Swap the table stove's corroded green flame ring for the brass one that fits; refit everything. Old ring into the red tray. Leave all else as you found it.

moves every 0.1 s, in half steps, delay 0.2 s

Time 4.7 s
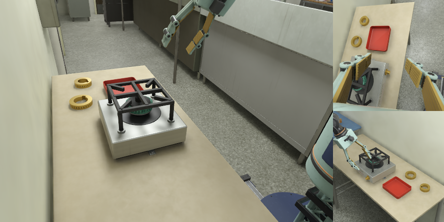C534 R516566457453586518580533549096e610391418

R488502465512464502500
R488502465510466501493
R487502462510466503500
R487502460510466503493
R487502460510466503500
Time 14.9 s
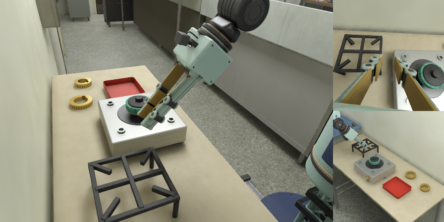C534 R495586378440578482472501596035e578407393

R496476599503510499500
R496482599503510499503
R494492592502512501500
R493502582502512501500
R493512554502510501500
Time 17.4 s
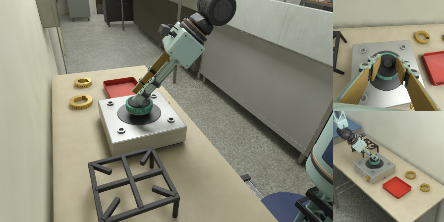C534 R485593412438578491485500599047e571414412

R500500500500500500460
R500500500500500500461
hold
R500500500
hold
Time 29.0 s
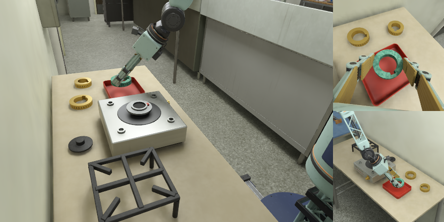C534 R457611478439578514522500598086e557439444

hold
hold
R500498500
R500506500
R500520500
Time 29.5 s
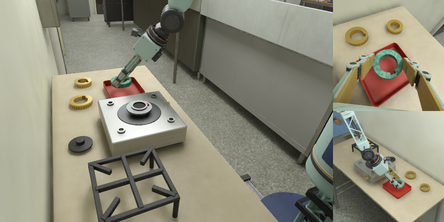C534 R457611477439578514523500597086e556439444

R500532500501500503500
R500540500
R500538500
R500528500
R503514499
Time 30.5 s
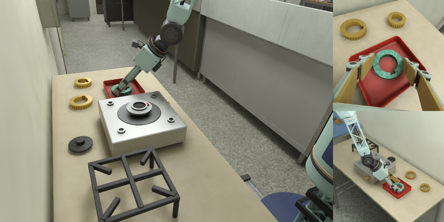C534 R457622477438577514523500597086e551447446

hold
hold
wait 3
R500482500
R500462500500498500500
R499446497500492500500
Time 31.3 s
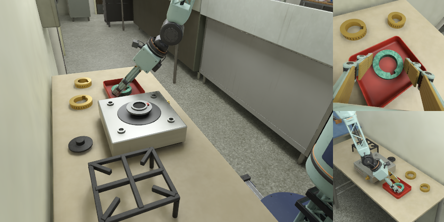C534 R457621477438577514523500597095e552446446

R492446493498484499505
R478456484498478499500
R468474475500472500500
R453488464499470502505
R442494452497468503500
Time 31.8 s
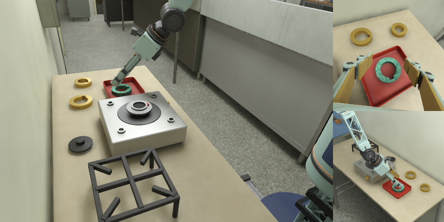C534 R454609475437578506510500600100e557439446

R430500444499466504504
R426510443499464504500
R431514446499462504503
R443522455497464503500
R453524462496468505500
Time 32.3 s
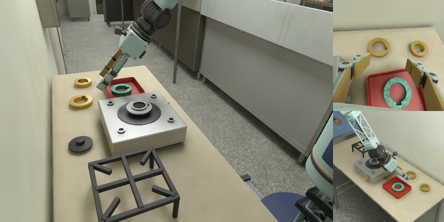C534 R438608463437577489482499598108e552445445

R468522475496478505500
R481516486499488504500
R492508493
R497502497499498502503
R500500500499500502503
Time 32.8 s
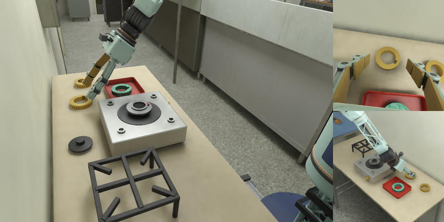C534 R427614454441576473458500591111e545457447

R500500500499500502503
hold
hold
hold
hold
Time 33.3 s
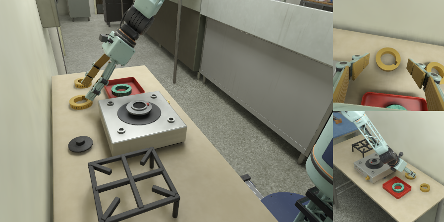C534 R427614454440575473458500591114e545457447

hold
R498500499
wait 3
R493510496
R483522493
R475532488
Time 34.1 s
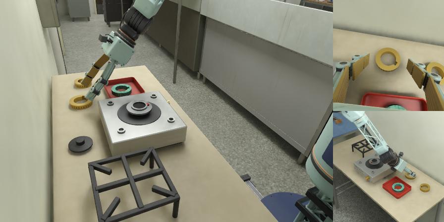C534 R427614454440575473458500591113e545458447

R473534487
R476528490
R481524494
R490510497
hold
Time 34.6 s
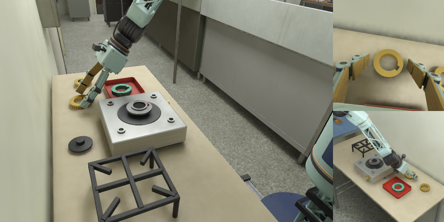C534 R420623451441576472458500591114e539467446

hold
R500500500500500500460
R500500500500500500460
R500500500500500500460
R500500500500500500460
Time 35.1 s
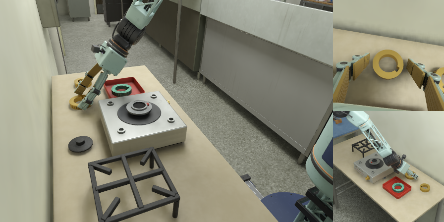C534 R420623450440576473458500591101e539467446

R500500500500500500460
R500500500500500500490
R500500500500500500490
R500500500500500500490
hold
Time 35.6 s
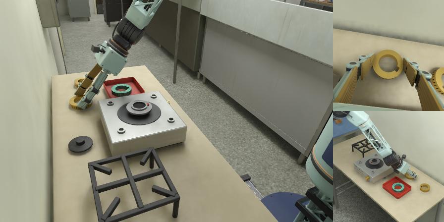C534 R420623450440576473458500591086e539467446

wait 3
R500484500
R503466499500504500500
R511442493500516500500
R519428487500526500500
R532430479501530498500
R539440477501530498500
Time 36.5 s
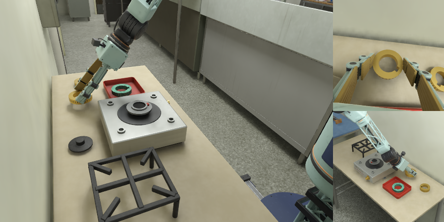C534 R421615450438575477466500594086e541461443

R542450474501526498500
R543460472499522497500
R543468472499520497500
R543474472499518497500
R545478470499518497500
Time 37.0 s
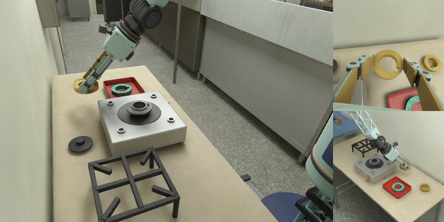C534 R432600443434575494491500600086e550440430

R546480468501518498500
R548482467501518498500
R553484466501518498500
R553486465499518497500
R558486462499518497500
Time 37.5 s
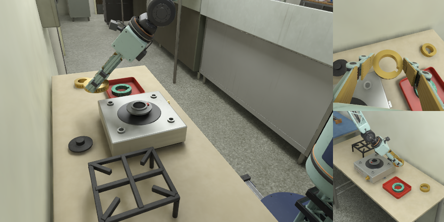C534 R446594435434575507510500599086e557428416

R567484456501520498500
R575486450500522500500
R582488446501524498500
R586490448501526498500
R587492446501528498500
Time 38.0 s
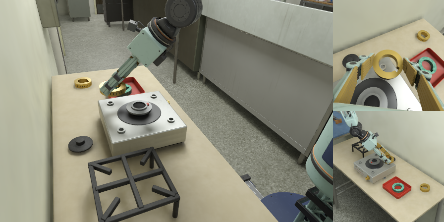C534 R465591422436575519530500596086e564419401

R579500450501532498500
R560508463499532496500
R540514475499530496500
R521516488501522498500
R506512494501512498500
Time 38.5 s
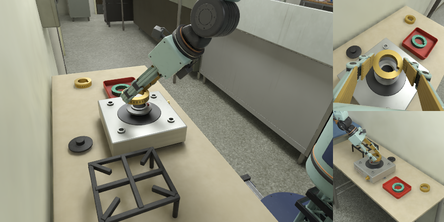C534 R483591412444575534553500585086e567415386

R501506498
hold
R500498500499500502500
hold
hold
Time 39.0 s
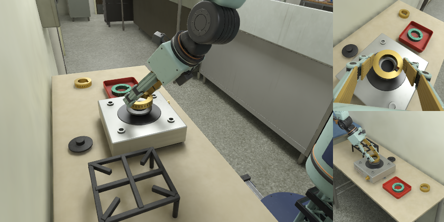C534 R485594410448576539560500580086e565417381

R500506500
R500512500
R500514500502500501500
R501512498
R501512498
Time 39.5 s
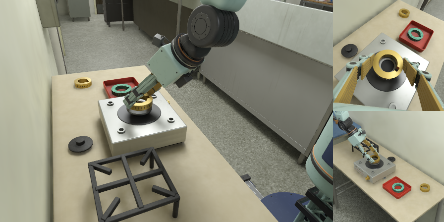C534 R485596411448576539560500580086e564418381

R500512500
hold
hold
hold
hold
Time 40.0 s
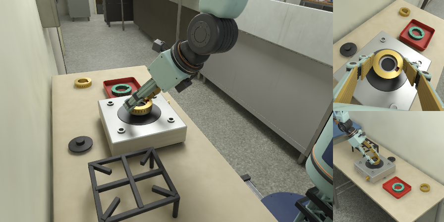C534 R485598410448575539560500580086e561421380

R500500500500500500526
hold
hold
hold
hold
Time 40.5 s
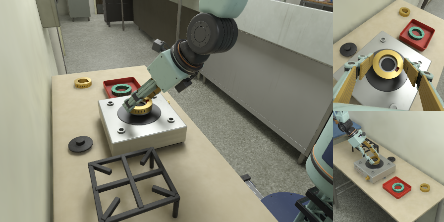C534 R485598410447575539560500580105e561421380

hold
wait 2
R505484497
R506466494500498500492
R497452489500490500500
R480450483499478497481
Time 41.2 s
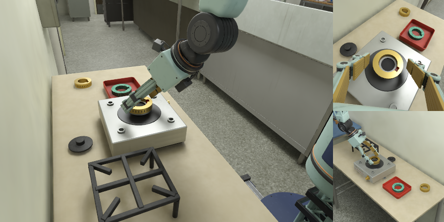C534 R485597410447575539560500580112e562420380

R451458470499472497500
R427466458498468499479
R416484454498466499500
R424494461498464499484
R432512464498462499500
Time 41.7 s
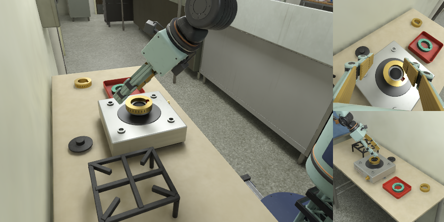C534 R473585402441576527540499592081e570413383

R439528468497464501484
R448542471497466501500
R452556474496466501500
R457566476496468501492
R461576477496470501500
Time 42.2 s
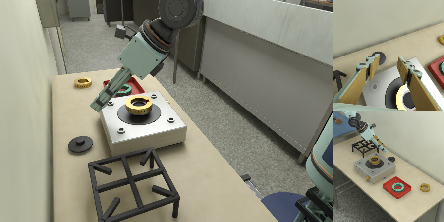C534 R458590393438578509512498599056e563419387

R467576479497472501500
R476560488497480501500
R487536494497488503500
R495516496
R498506499497498501497
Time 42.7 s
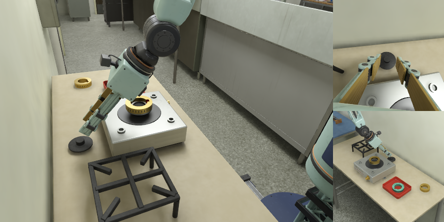C534 R447609388438578492486499599048e547436394

hold
hold
hold
hold
R492510498
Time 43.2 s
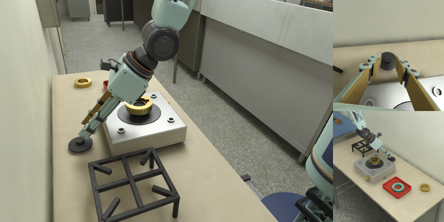C534 R447610388438578490485500599045e547437395

R482522496
R474532496
R472534495
R476530496
R482524498
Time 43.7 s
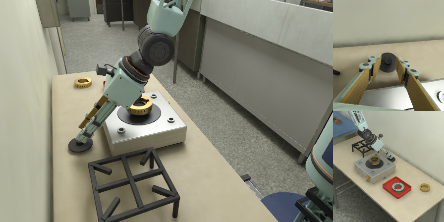C534 R444615387438578490485500599045e544441394

R492510499
R498504499
hold
R500498500500502500460
R500500500500500500460
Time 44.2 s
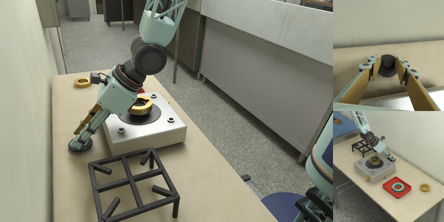C534 R440620386438578490485500599045e540446394

R500500500500500500460
R499500502500500500460
R500500500500500500469
hold
hold
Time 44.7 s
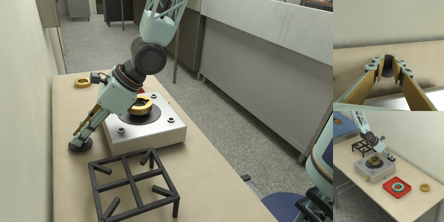C534 R440620386438578490485500599025e540446394

hold
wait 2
R502484501
R504462501
R511436506
R520416511
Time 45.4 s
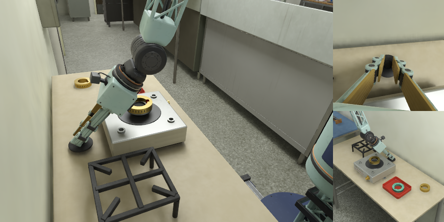C534 R440618387437577490485500599024e542443394

R532408519
R543408524
R555418530
R566430536
R576448543
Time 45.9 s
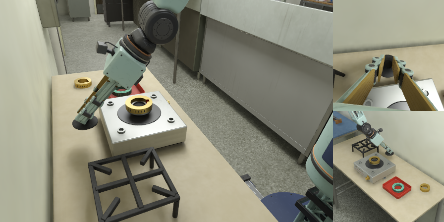C534 R448596391438578490485500599024e558424397

R584464546501500498500
R591476550
R591486550
R583498548
R575508541
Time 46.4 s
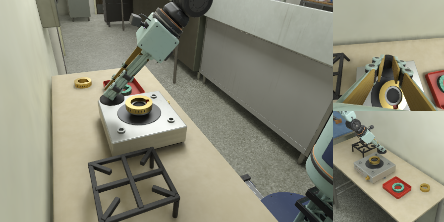C534 R468584402437577491485500599024e571412404

R550518527
R527524515
R509518505
R504504501
hold
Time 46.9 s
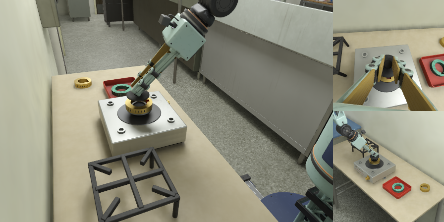C534 R484588411437577490485500599024e575411411

hold
R500506500
R498512499
R497514501
R502512501
